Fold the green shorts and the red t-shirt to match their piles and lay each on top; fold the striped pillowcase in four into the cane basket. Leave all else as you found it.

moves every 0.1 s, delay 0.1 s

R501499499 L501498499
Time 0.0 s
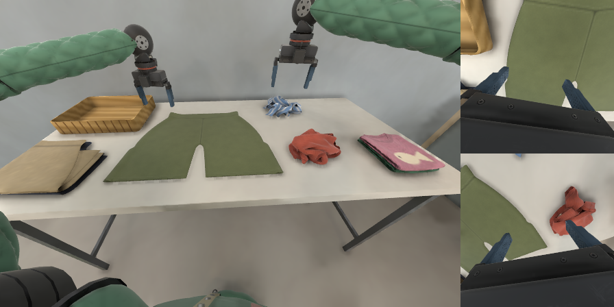C543 R555553400500600500599500483111e646516314 L423573406500600500599500483110e331534321 E509541

E510499
E535497
E569493
E599490
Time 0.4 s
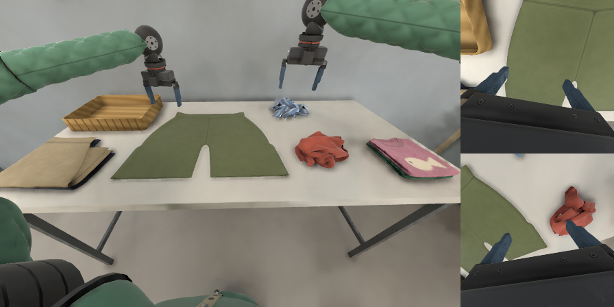C543 R567553396500600500597500476111e652516303 L436573411500600500597500476110e338535333 E513541

E614489
E608490
E582492
hold
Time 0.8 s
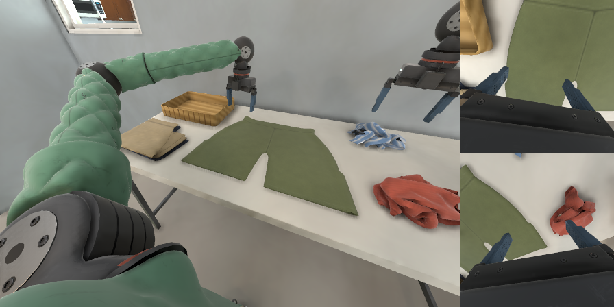C540 R631554349500600500578500437111e669517229 L520574418500600500578500437110e398535390 E538539

hold
hold
hold
hold
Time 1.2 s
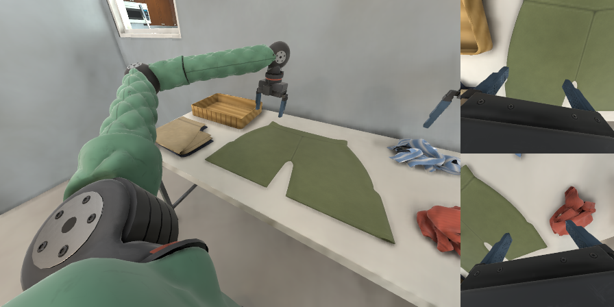C539 R645555332500600500570500428111e668517209 L542574414500600500570500428110e417536401 E545538

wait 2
E494500
E477500
E448500
E415500
E385500
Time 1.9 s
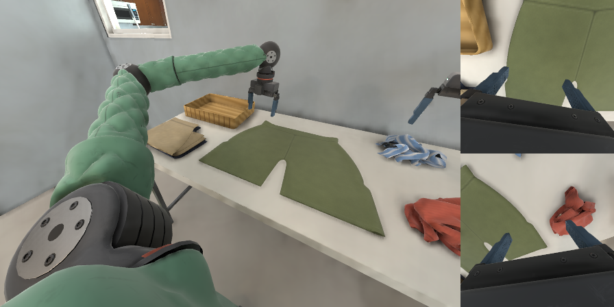C539 R636555343500600500575500434111e669517222 L528574417500600500575500434110e404536394 E541538

E360500
E345500
E338500
E343500
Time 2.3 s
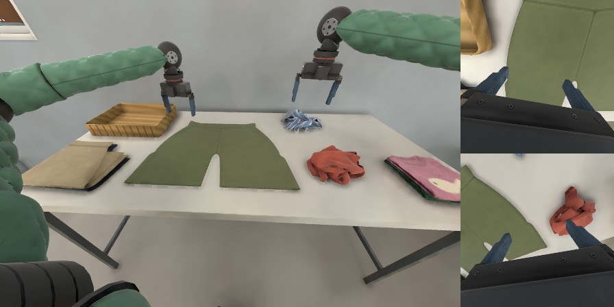C539 R560555398500600500598500480111e649517309 L429574408500600500598500480110e334536326 E511538

E358500
E384500
E416500
hold
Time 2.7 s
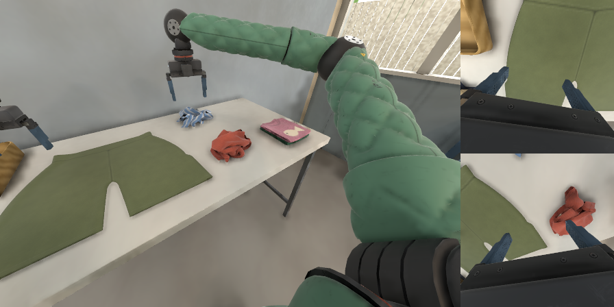C539 R449555403500600500591500541111e573517383 L337574334500600500591500541110e307536212 E475538

hold
hold
hold
hold
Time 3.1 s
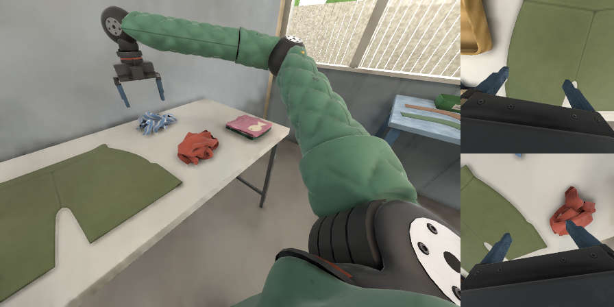C539 R420555393500600500583500556111e546517393 L321574306500600500583500556110e312536181 E465538

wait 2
R502498499
R502495499e494500501 L501495499e499498506
R501490500e494495501 L502490499e499492506
R501484500e494488501 L502484500e499486506
R502479499e494483501 L502479500e499481507
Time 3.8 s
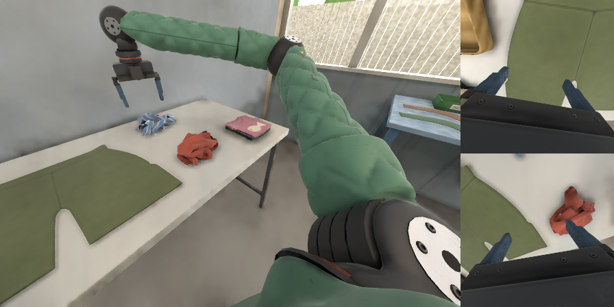C539 R420554392500600500583500556111e546517393 L321574306500600500583500556110e312536181 E465538

R502475499e494480501 L501474500e499478507
R502471500e493478500 L501469499e499475507
R501471500e493479500 L502470499e499477507
R501472500e493480500 L502473500e499477507
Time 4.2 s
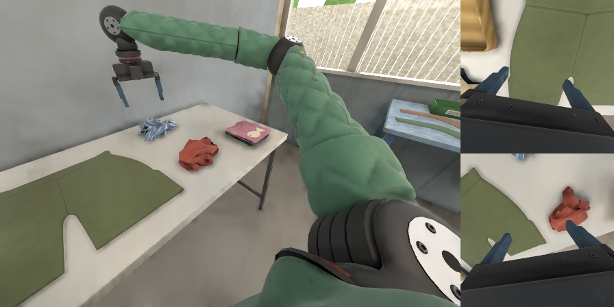C539 R420554392500600500583500556111e546517393 L321574306500600500583500556110e312536181 E465538

R501478499e494482501 L501478500e499480507
R502478500e494482501 L501477500e499479507
R502477500e494481501 L501476500e499479506
R502476499e494481501 L502475499e499478506
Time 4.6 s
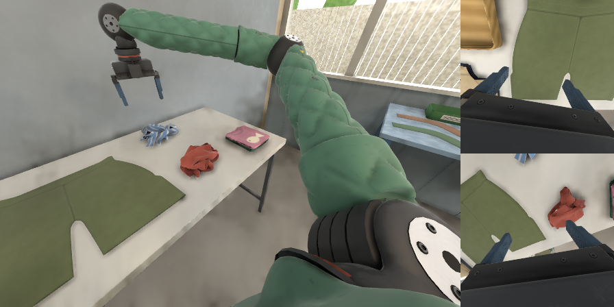C539 R420553392500600500583500556111e546517393 L321573306500600500583500556110e312536181 E465538

R502476499e494480501 L502476499e499478506
R502475499e493480501 L502475499e499477507
R501474500e493479501 L501475500e499477507
R501476500e493480501 L501475500e499477507
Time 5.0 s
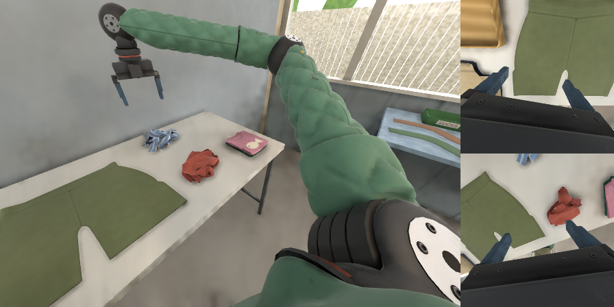C539 R420553392500600500583500556111e546517393 L321573306500600500583500556110e313536180 E465538

R502476500e494480501 L501475500e499477507
R502475499e494480501 L502475500e499477507
R502475499e493479501 L502474500e499477507
R502476499e493480501 L502475499e499478507
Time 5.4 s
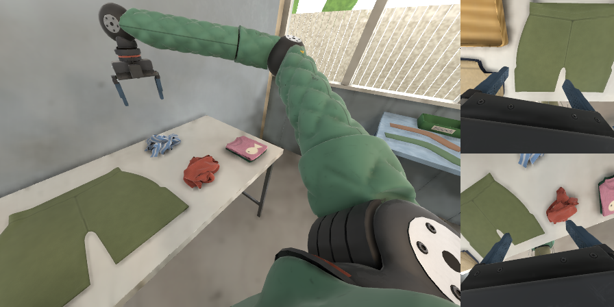C539 R420553392500600500583500556111e546517393 L321573306500600500583500556110e313536180 E465538

R502479500e493481501 L502478499e499478507
R501483500e494484501 L502483500e499481507
R501489500e493491501 L502488500e499488507
Le499495507
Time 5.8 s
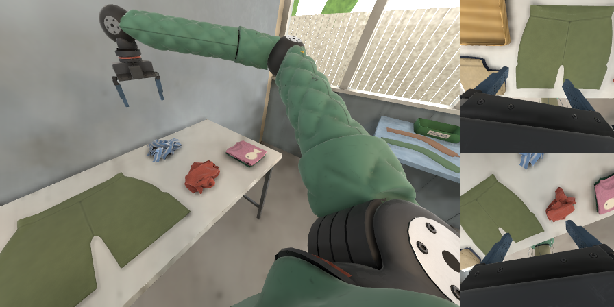C539 R420554392500600500583500556111e546517393 L321574306500600500583500556110e313535180 E465538

R502498500
hold
hold
hold
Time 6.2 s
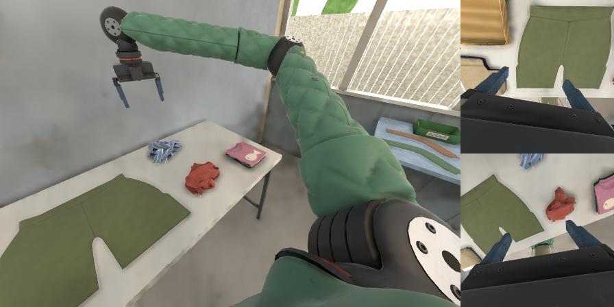C539 R420555392500600500583500556111e546517393 L321575306500600500583500556110e313536180 E465538

B500504504
B501514515
L499499498 B502526529
B502536540
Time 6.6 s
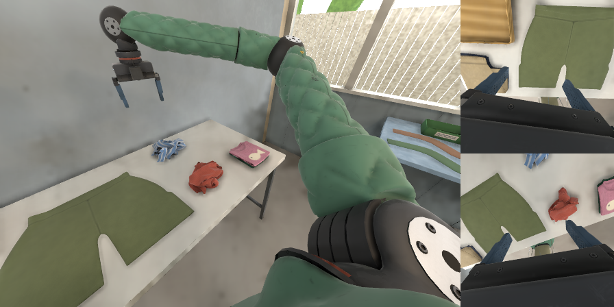C539 R420555392500600500583501556111e547517392 L321573305499600499583501556110e311536181 E465538

B502542546
B502543547
B502538542
B502529532
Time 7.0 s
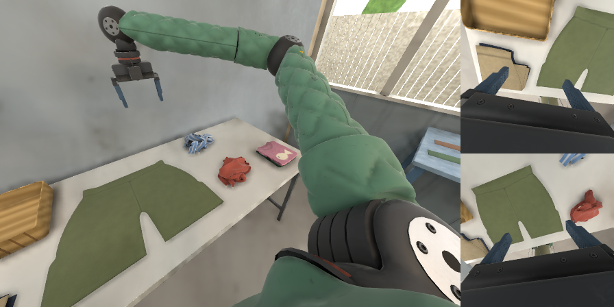C539 R420555392501600500583499556111e552517394 L321575305501600500583499556110e316536184 E465538

B501516518
hold
hold
hold
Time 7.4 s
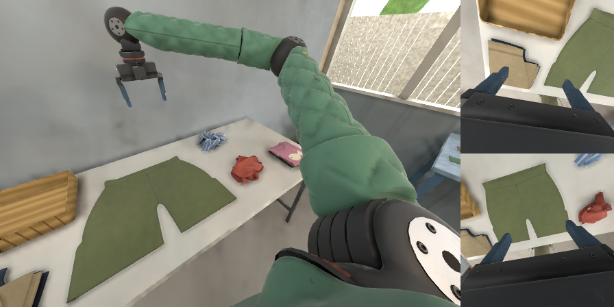C539 R422555393500600500583500556111e549518394 L323574307500600500583500556110e314535182 E465538

hold
hold
hold
hold
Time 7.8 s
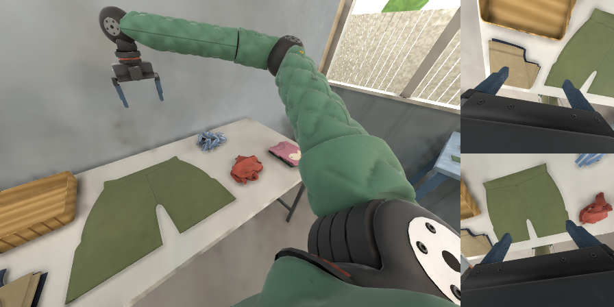C539 R420555392501600500583500556111e546517393 L321575305500600500583500556110e313536180 E465538

hold
hold
hold
E503501
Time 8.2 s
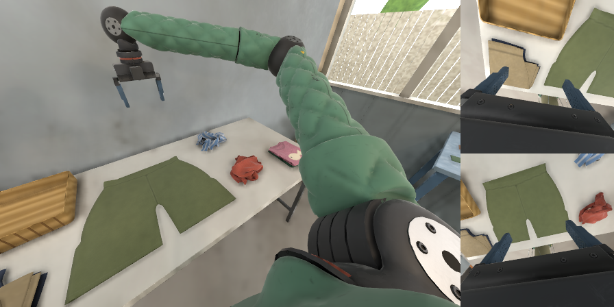C539 R421555392500600500583500556111e546517393 L321574306500600500583500556110e312536180 E465538

E522507
E554515
E589524
E616531
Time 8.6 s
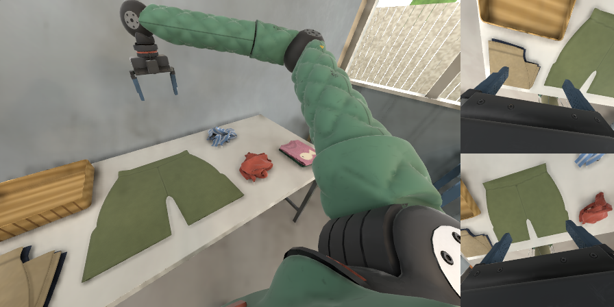C541 R440554400500600500589500546111e565516386 L332574326500600500589500546110e309535202 E472540

E628534
E622532
E598526
E561516
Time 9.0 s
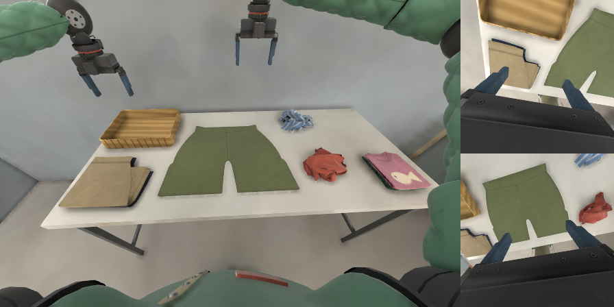C549 R531551407500600500600500496111e633513334 L400571395500600500600500496110e319532298 E501548

hold
hold
hold
hold
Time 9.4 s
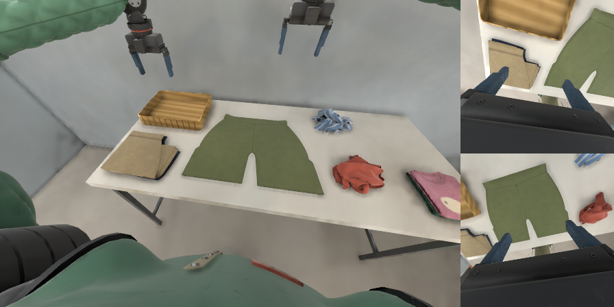C551 R558550400500600500598500481111e648513312 L427570408500600500598500481110e332531325 E510550

hold
hold
R491501494 L506499502
R481504489500500500496 L511499506500500500496
R469508483500499500500 L518500510
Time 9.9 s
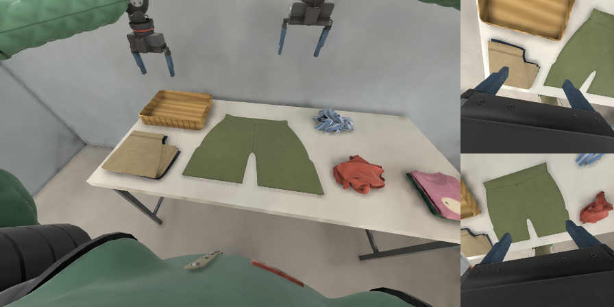C551 R556551399500600500598500481111e648513312 L428570409500600500598500481110e333531326 E510550

R463510481500499500493 L521501513500500500497
R457513478500499499500e479500518 L525503516
R454516476500499499497e476500520 L526505517500500499497
R455517476e476504521 L525507516
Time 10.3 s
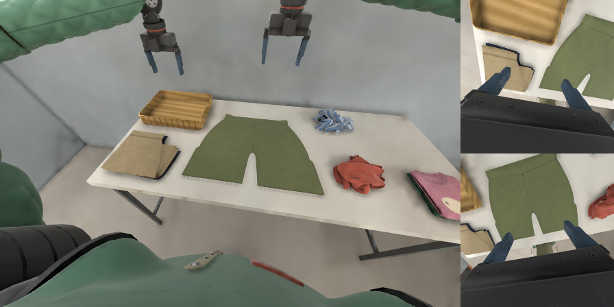C551 R539556391501600500598499482100e642512317 L437572415500600499598500481100e339530333 E510550

R455518477500499500497e475506522 L525508515501500499497
R456520478e473506522 L527510515
R458521478500499500497e472507522 L526512515500500500497
R459522479e472509522 L525514515500500499500
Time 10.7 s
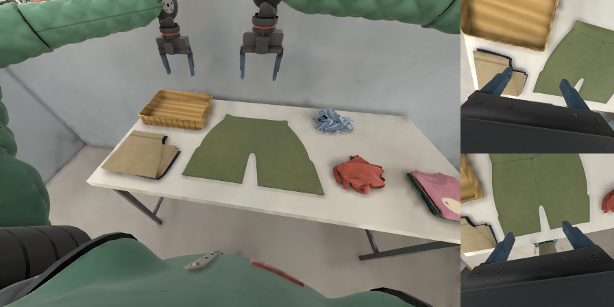C551 R520565383502600500599498483094e633512324 L448576422501600499598499481094e348529341 E510550

R460523480500499500497e471510522 L524515515501500499497
R461525480e470511521 L524517514
R462526481500499500497e469513521 L524518514500500500497
R464526482500499500500e470514520 L524520513
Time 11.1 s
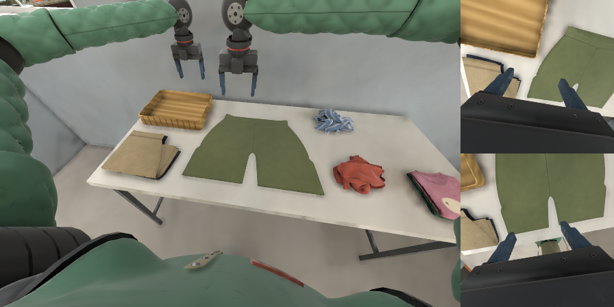C551 R503575375503600500599497485088e622514332 L457584429502600499598498481088e356531348 E510550

R465526483500499500497e469516520 L523520513501500499497
R466528483500499500500e469516519 L523522512
R467529484500499500497e469517518 L521522512500500499497
R468530484500499500500e468518517 L522523512
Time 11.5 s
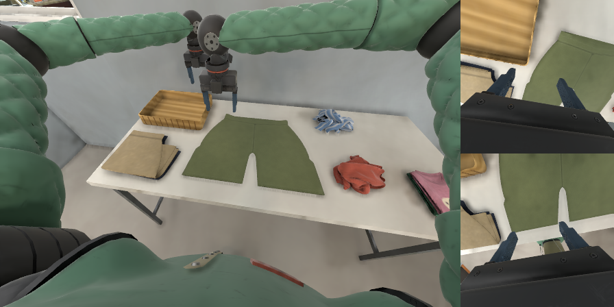C552 R489587369503600500599497486082e610518339 L467593434503600499598497481082e364534355 E510550

R470530485500499500497e469520516 L522525512501500500497
R471530486500499500500e470521515 L522525512501500500500
R471531486500499500497e469521514 L521526511500500499497
R473533487500499500500e469523513 L521526511
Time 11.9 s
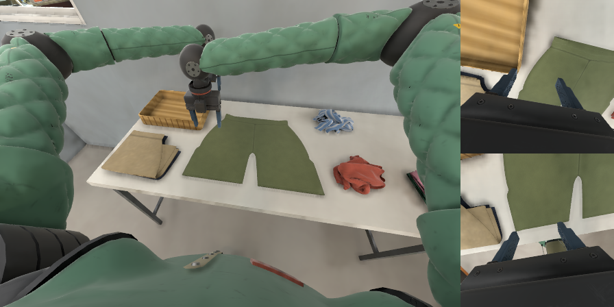C552 R476600363504600499599496487076e598524345 L476604440503600499598497481076e374538361 E510550

R473533488500499500496e470524512 L520527511501500499497
R475532489501499500500e472522510 L520526510
R476533489501499500497 L520527509501500500496
R476533489500499500500 L520528510e528518513
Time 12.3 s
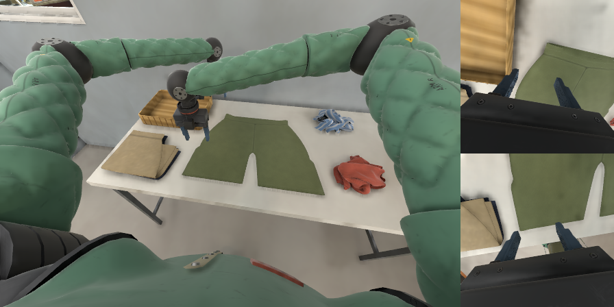C552 R464614359505600500599495489069e586530350 L484616444504600499598495481069e382543365 E510550

R478534490500499500494 L520529510500500499494e529518513
R479538491 L519534510e529522512
R481541492500500500495e485521505 L518539508500500500495e530527511
R484537494e479529504 L515537508e527526509
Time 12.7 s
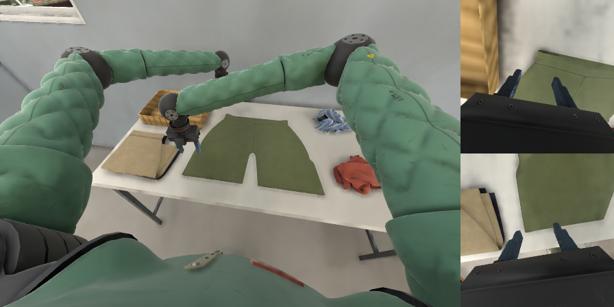C552 R454633355505600499599495490058e572541354 L492632449505600498598495481058e394552370 E510550

R487534494 L514534505e524524507
R491527495 L510527503e521522506
R494517497 L507517503e518517505
R497507498 L503508501e511511502
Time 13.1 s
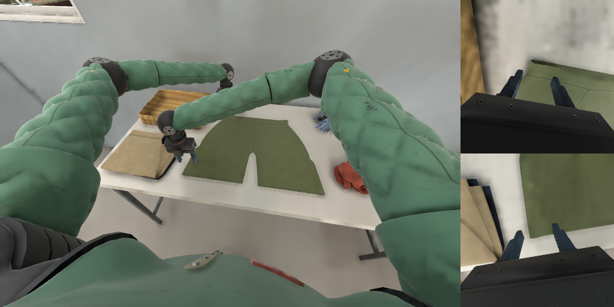C552 R450644354506600499599494490058e567549354 L497644451505600499598495481058e399557372 E510550

R499502498501500500497 L502503498501500500497
R501498499501500500497
hold
hold
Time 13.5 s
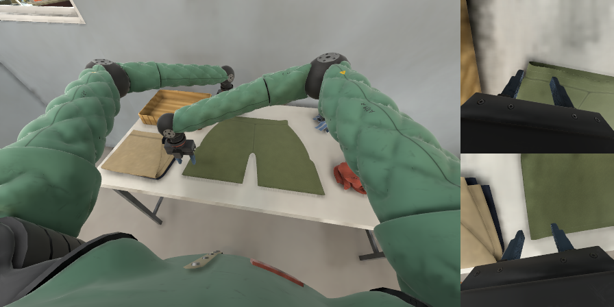C552 R449645354506600500599494490055e565550355 L497645452505600499598495481055e400558372 E510550

hold
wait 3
R500498498 L500497499
R500497498 L500496498
R501497498
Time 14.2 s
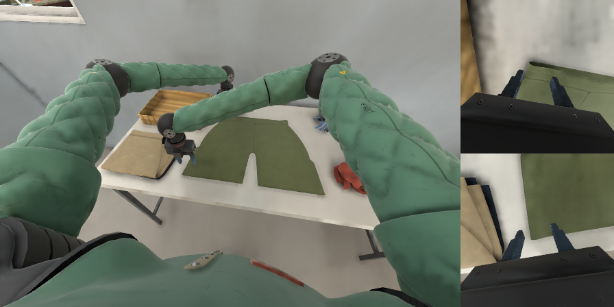C552 R449645354506600500599494490055e565550355 L497645452505600499598495481055e400558372 E510550

L501497498
hold
hold
R501504497 L500504497
R501510495 L499510495
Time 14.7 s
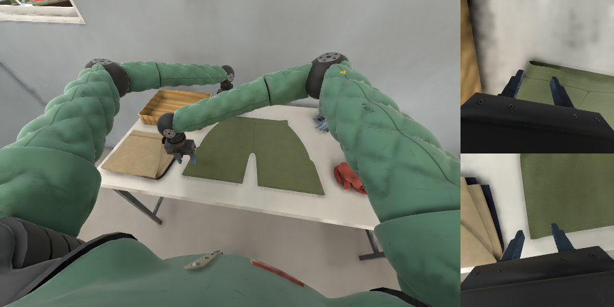C552 R449645354506600500599495490055e566549355 L497645451505600499598495481055e400558372 E510550

R502516493 L499516494
R502518494 L499517495
R502517495 L500516496
R501512498 L500512497
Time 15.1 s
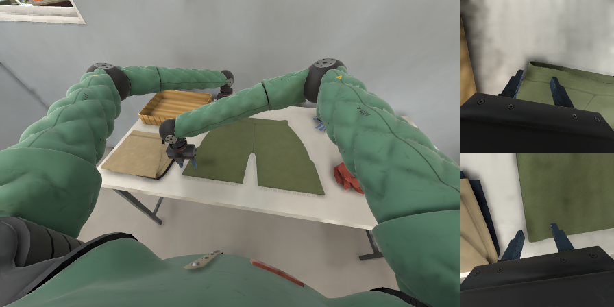C552 R450651352506600500599494490055e565554355 L496651450505600499598495481055e399561372 E510550

R501509499 L501508498
R501506499 L501505499e510507502
L501502499
R500500498
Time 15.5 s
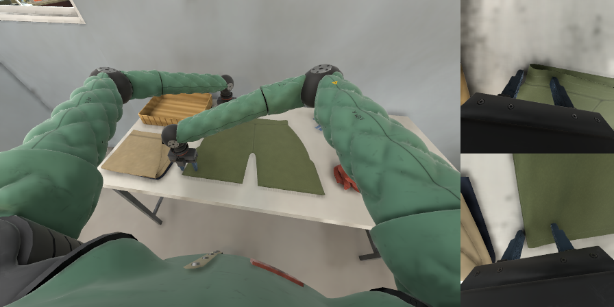C552 R450656352506600500599494490055e565557354 L496656449505600499598495481055e400564372 E510550

L500500499
hold
hold
R502500498499499500492 L502499499500500500493
R504500498499499500490 L504499498500500500484
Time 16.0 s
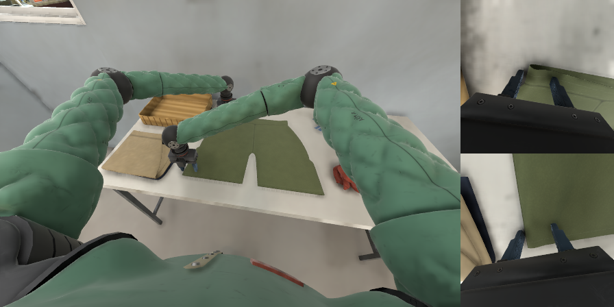C552 R450657352505600500599495490055e564557355 L496657450505600499598495481055e400564372 E510550

R506500498500500500487 L505500498
R506500498500500500490 L505500498500500501490
R506500499500500500490 L506500498500500501490
R506500499500500500490 L505500498500500500492
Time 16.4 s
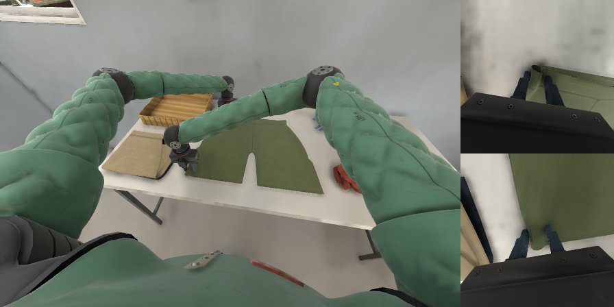C552 R451657351505600500599495490035e566557355 L498656450505600499598495481029e401564372 E510550

R505500499500500500492 L505500498
R505500499500500500490 L504501498500499500492
R505500498 L505501498
R506501498500500500492 L505501498500500501493
